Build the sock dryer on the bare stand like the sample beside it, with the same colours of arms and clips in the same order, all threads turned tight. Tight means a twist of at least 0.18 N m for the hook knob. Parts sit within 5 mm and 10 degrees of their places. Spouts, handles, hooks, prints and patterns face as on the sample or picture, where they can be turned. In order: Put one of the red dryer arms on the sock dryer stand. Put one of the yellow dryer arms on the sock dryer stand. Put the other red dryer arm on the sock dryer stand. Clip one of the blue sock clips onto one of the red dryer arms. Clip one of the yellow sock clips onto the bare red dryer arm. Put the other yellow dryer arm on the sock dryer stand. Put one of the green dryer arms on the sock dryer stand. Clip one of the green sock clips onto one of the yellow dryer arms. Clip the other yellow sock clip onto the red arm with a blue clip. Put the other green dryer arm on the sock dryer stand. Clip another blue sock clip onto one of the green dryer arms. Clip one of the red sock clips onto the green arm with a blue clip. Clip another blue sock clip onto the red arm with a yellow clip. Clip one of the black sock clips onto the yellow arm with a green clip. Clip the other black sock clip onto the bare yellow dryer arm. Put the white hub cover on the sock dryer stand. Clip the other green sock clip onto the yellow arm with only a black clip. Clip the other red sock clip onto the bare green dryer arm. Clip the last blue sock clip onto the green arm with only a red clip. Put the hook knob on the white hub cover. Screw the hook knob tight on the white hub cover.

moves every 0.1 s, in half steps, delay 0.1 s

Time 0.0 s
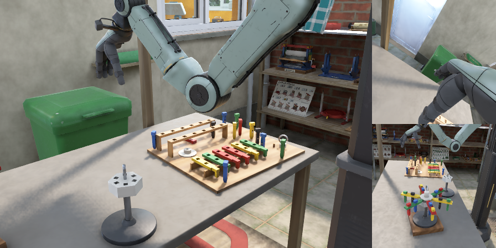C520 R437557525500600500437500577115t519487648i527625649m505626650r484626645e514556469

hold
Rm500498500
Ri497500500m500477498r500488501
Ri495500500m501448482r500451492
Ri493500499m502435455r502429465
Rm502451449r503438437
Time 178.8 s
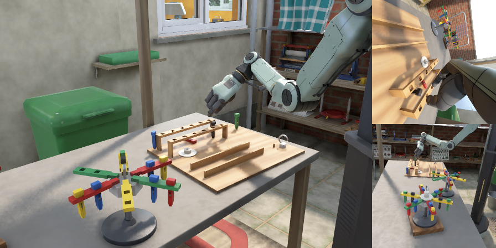C520 R529612592456583534438499422015t519532649i521581650m508553590r487549579e592574517

R501514502
R500504500502500499500
R500500500
hold
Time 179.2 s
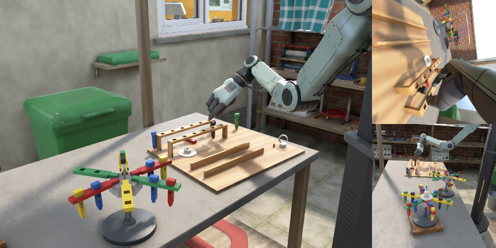C520 R529614593456583535438500421015t519532649i521581650m508553590r487549579e593574518

hold
R499508498500496500500
R499518498500494500500
R500524500500494500500
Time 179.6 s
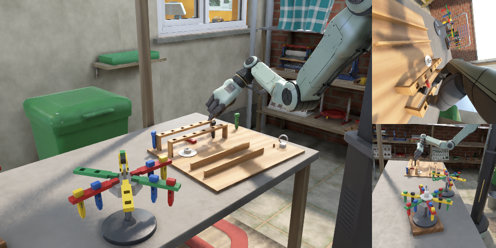C520 R529616592455583534440500420015t519532649i521581650m508553590r487549579e593574518

R500526500500494500500t501502500i500497500
R500522500t500505500i500494500
R500516500i500494500
R500510500t500504500i501493500
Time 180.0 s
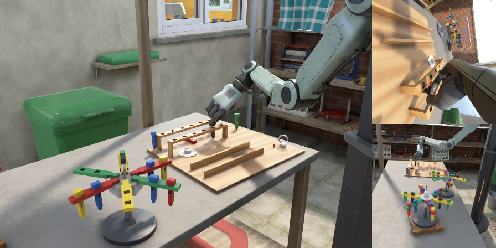C520 R529621593454583532442500418011t519535649i521577651m508553590r487549579e592573519

Rt500504500i501493500
Rt501504499i501494498m500500499
Rt502512497i502488496m500500496r500500497
Rt502519494i503482493r500500496
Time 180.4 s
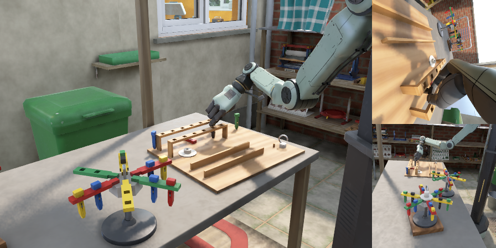C520 R529622593454583532442500418007t519536649i521573650m508553589r487549579e592573519

Rt502520493i503481493m500500496
R500498500t502521494i503480493m500500496r500500497
R500486500t502520494m500500496r500500497
R499468498m500500496r500500497
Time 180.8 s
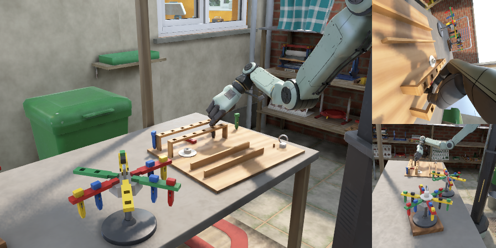C520 R529621592454583532442500418006t519538648i521573650m508553584r487549575e592573519

R494442490m500500496r500501497
R485422479m500500496r500501497
R475416464
R465420449m500500497r500501497
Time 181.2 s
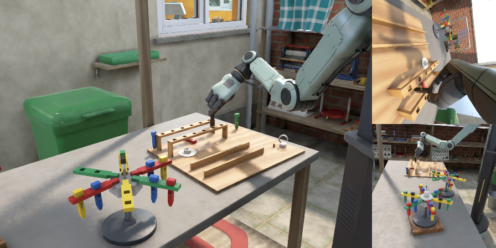C520 R525605588454583533442500419006t519538648i521573650m508553579r487550571e591574517

R456430435498498501500
R451440426m500501498r500501498
R449452420497498500500
R445458419m500501499r500501499
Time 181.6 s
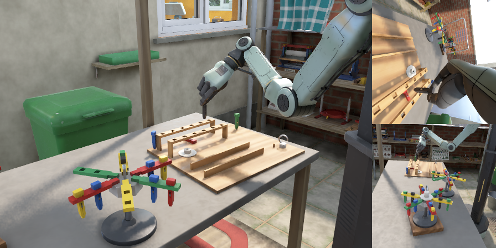C520 R516592574454583532442500418006t519538648i521573650m508554577r487551568e588577512

R443466417498496501500
R443470414
R445476413497496503500
R445478413
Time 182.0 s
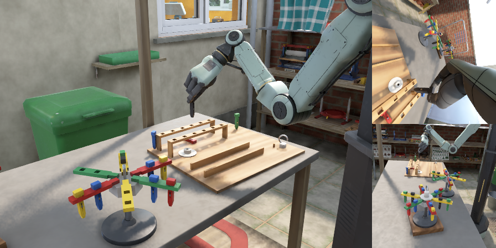C520 R503585556454583531444500417006t519538648i521573650m509554576r487551568e582580504

R448480410498496501500
R450482409498494501500
R453482407498490501500
R457484405498488501500
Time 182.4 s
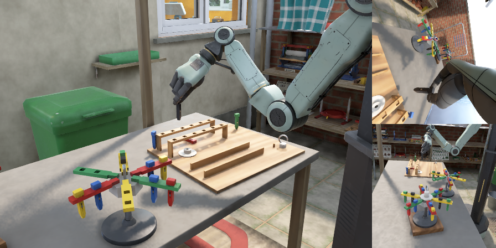C520 R490580533452583528448499415006t519538648i521573650m509554576r487551568e575582494

R461486404497488503500
R464488405497488503500
R466488403498486501500
R467490402497484500500
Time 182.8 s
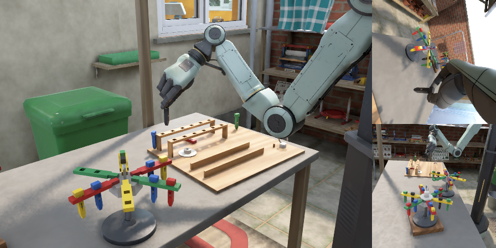C520 R482577514449583524455498411006t519538648i521573650m509554576r487551568e572583489

R470492400497482500500
R473492400498482501500
R476494400498480501500
R479494400498480501500
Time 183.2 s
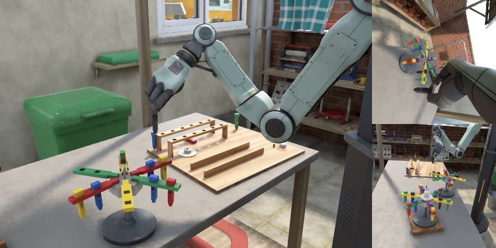C520 R475575491447583516467497406006t519538648i521573650m509554576r487551568e568584481

R480494399497478500500
R482496398496478501500
R482498398497478503500
R485498398498476501500
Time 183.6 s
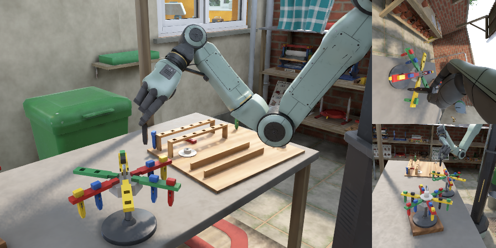C520 R470575467445583506483496402006t519538648i521573650m509554576r487551568e563583474

R487498398497474500500
R487500398497474500500
R487502398498476501500
R489508400498476501500
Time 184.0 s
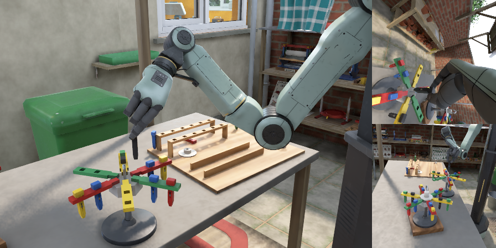C520 R466575441445583494504495400006t519538648i521573650m509554576r487551568e557582464

R488520408497478500500
R490530422497480500500
R495534454
R499530483498496501500
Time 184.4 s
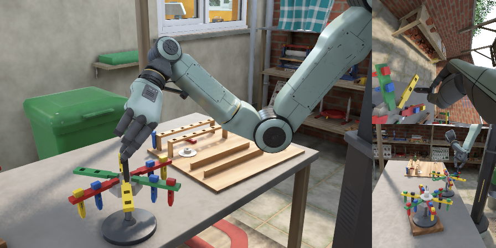C520 R464580424446583486517494402006t519538648i521573650m509554576r487551568e555581459

R500518497
hold
R501500502
hold
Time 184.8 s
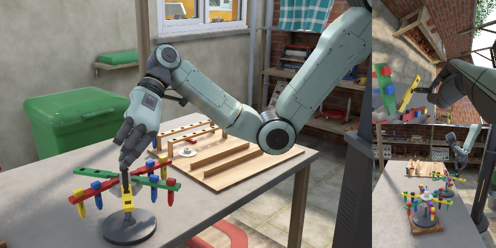C520 R464583423446583485518494402006t519538648i521573650m509554576r487551568e557582458

hold
R501500502503502500500
R503502500504506502500
R503504497505510503500
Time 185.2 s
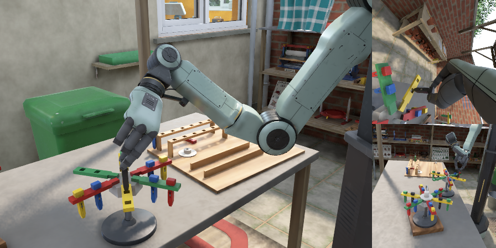C520 R464583423445583487516496401006t519538648i521573650m509554576r487551568e558582458

R502506496507510502500
R502510499504508502500
R500518500
R500526500
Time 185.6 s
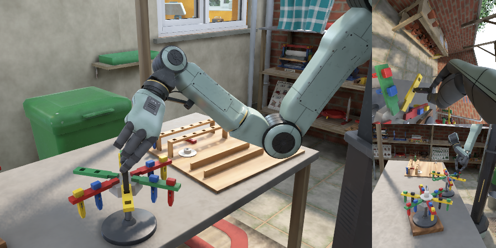C520 R464585423444582493510499401006t519538648i521573650m509554576r487551568e560583456

R500530500
R500540500
R500548500
R500544500
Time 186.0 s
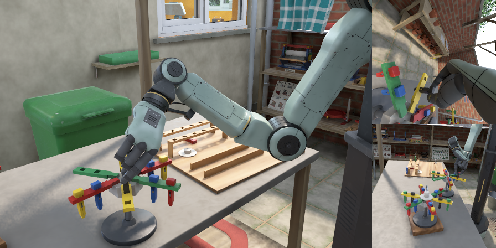C520 R464593423444582493510499401006t519538648i521573650m509554576r487551568e563585456

R500534500t502515496i502484495
R500522500t501505499i501495499
R500510500t500499500i500501500
hold
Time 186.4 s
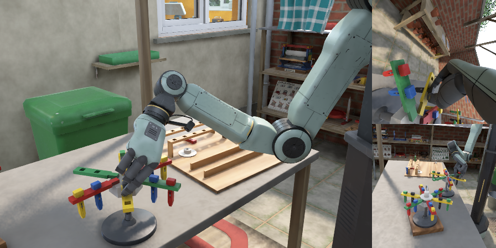C520 R464600423443582493510499401007t519537648i521574651m509554576r487551568e567587456

R500502500502500499500t500499500
R500502500t500499500i500500499
Rt501497500i500502500
Rt501494500i499507500m500499503r500499503
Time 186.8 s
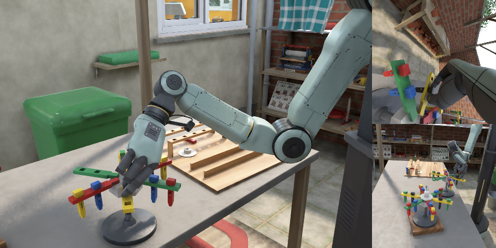C520 R464600423444582494510499401010t519536648i521576650m509554576r487551568e567587456

R500496500t501492500i499508500m500499504r500498507
R501486502t501493500m500499509r500497508
R505470512500502500500t501497500i500501499r500498507
R514456532498506501500t500497500i500502500m499500505r500499505
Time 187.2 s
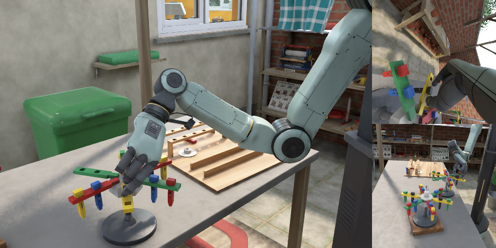C520 R465597424444582494510500400021t520528648i520583650m509553584r487548576e566587456

R526456556500510503500t500499500m499500503r500500504
R538470576500512503500m499500503
R541486586500514503500t500501500m500500503
R540496591501516502500
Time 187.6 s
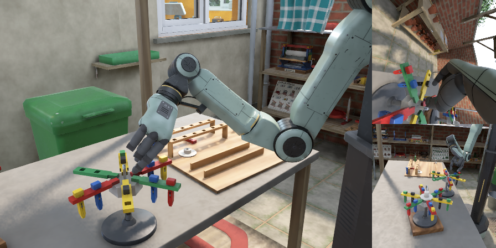C520 R471590437442581498502499400022t520527648i520585650m508553587r487548579e569588460

R542502593501516502500m500500502
R542506593501516502500
R539510593501518502500
R536512593501518502500
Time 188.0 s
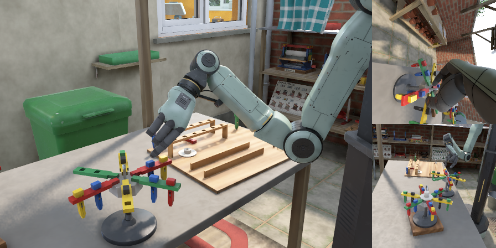C520 R481590458440580505490499401022t520528648i520585650m508552589r487548580e579591465

R536516593501516502500
R533520595503516503500
R530522595503516503500
R527524595501516502500
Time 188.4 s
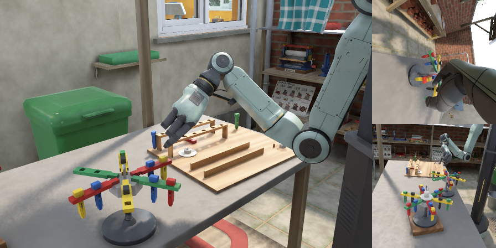C520 R489594479440579513478499402021t520528648i520585650m508552589r487548580e587593467

R526526596503516500500
R523528596504516502500
R522532594503518503500
R519534594501518502500
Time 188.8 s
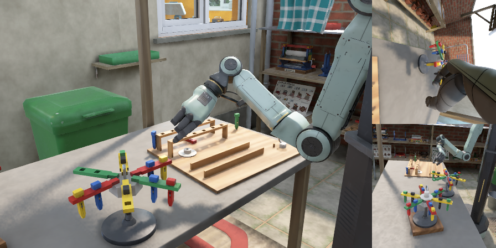C520 R495600503440577522465499406021t520528648i520585650m508552589r487548580e593594471

R519536594503516500500
R516538594504516502500
R513540593503516503500
R513540593503516503500
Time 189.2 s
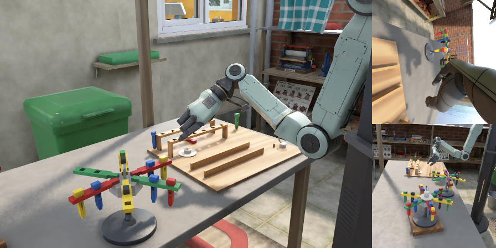C520 R499609524442576529454499411021t520528648i520585650m508552589r487548580e594593475

R512542592503516500500
R511548588503514500500
R509552582504514502500
R507560567503512500500
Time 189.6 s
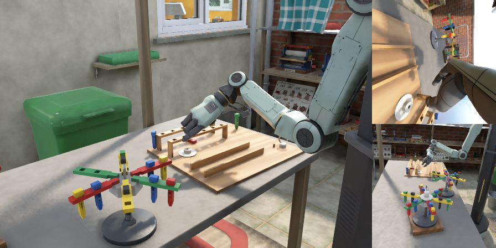C520 R502618542444575535446499416021t520528648i520585650m508552589r487548580e593592480

R506558547503508500500
R505544525501506502500
R502528509
R500514500
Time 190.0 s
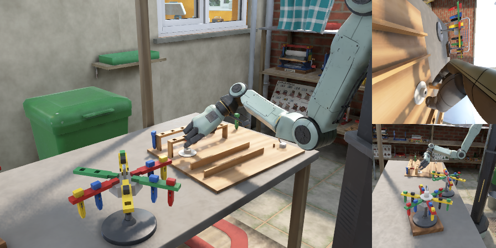C520 R503629551445574538442499419021t520528648i520585650m508552589r487548580e593591483

R499504498502500499500
hold
hold
hold
hold
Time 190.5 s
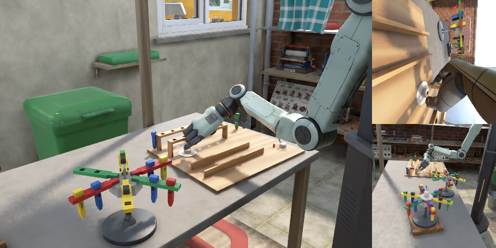C520 R503630551446574539442500419021t520528648i520585650m508552589r487548580e594592483

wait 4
R497508503
R491518505
R488520507
R488520507i500498500
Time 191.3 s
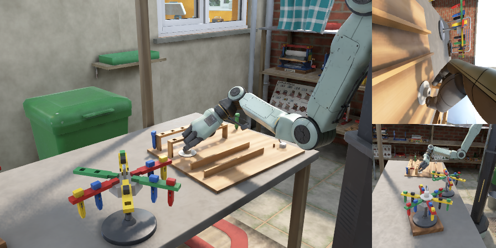C520 R502632552446575539442500419021t520528648i520585650m508552589r487548580e593591483

R491518505t500504500i500494500
R494514505
Ri500494500
R500502500t500503500i501494500
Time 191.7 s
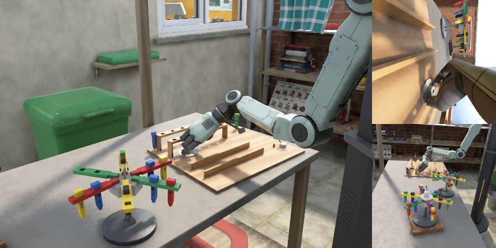C520 R500636553446574539442500419016t520531648i520580650m508552589r487548580e592590485

Ri501494500
R500502500t500498500i501493499
Rt499499500i500497499
Rt500508499i501491498m500500499r500500499
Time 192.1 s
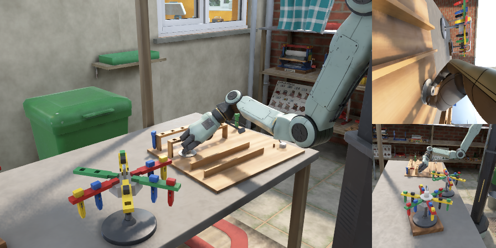C520 R500636553446574539442500419014t520531649i521576651m508552589r487548580e592590485

R500500500t501517496i502485495m500500496r500500496
R500488497t502522494i503479493
R498472488497502497500t502517495i503483494m500500496r500500496
R492454465492504491500t502511497i502490497m500500496r500500497
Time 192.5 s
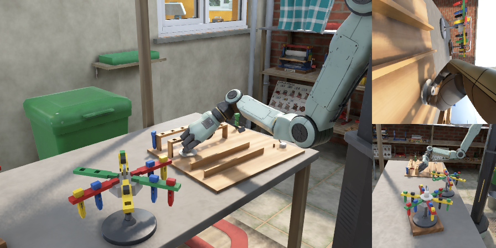C520 R500634552446575539441500419011t519533648i521574650m508553586r487548576e592591485

R487444441487506485500t501508498i501492498m500500496r500500497
R482444423483508480500t502510498i501492498m500500496r500501497
R481448412479510476500t502513497i501490497m500500496r500501497
R478454406478510477500t502515496i502487496r500501497
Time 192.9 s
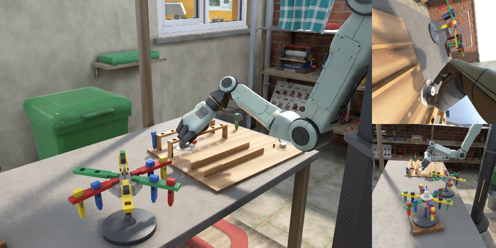C520 R497622538458585533437499423012t519532648i521575650m508553581r487549572e590591481

R475456406476512478500t502517496i502485496m500500497r500501497
R475458406479512481500t503518495i503483495m500501497r500501497
R475458406481512484500t503520495i503481494r500501498
R473460405485512489500m500501498r500502498
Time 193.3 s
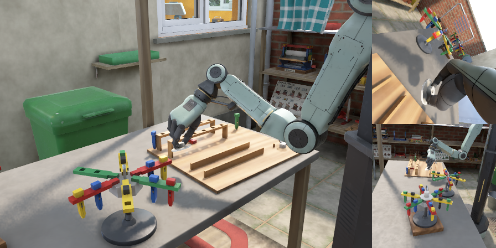C520 R493613516475594522429498429012t519533648i521575650m508553577r487550568e585591478

R471460407489512493500
R470460405493514498500
R468460406496514501500t503517495i502485495
R467460408500514506500t503515496i502487496
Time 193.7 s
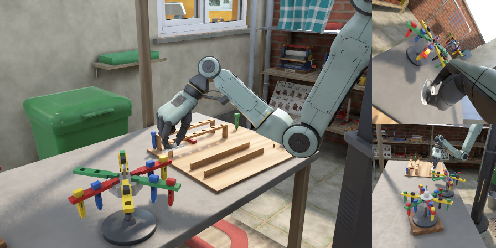C520 R486604495482597518422497437012t519533648i521574650m508554576r487552567e582591472

R465460406504514507500t503513497i502489497
R463462406509516511500t502509498i501492498
R460462409513516512500
R461464410517514514500t501510498
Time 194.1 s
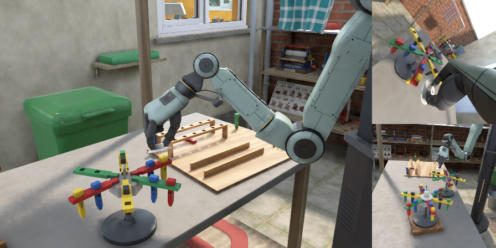C520 R477595474479594525415495447013t520533648i521575650m508554576r487552567e580592464

R459464414521514516500
R459468417524514516500t502512497i502489497
R459472417526514515500t501510498i501491498
R460482419527514514500t502512497i502489497
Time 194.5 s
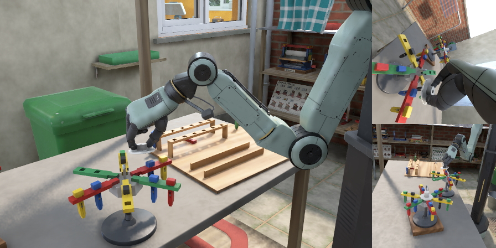C520 R467588456473586544410494456013t520533648i521575650m508554576r487552567e576591455

R460496421526514512500t501510497i501491497
R469510442519510510500t502512497i502489496
R486522470511504507500t502514497i502487496
R496520493t502516496i502485496
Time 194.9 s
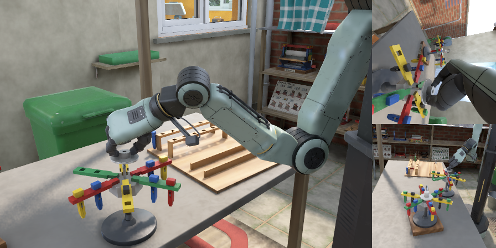C520 R459587442472575560407494464013t520533648i521575650m508554576r487552567e572589444

R501510502t501510498i501491498
Rt501509498i501492498
hold
Rt501509498
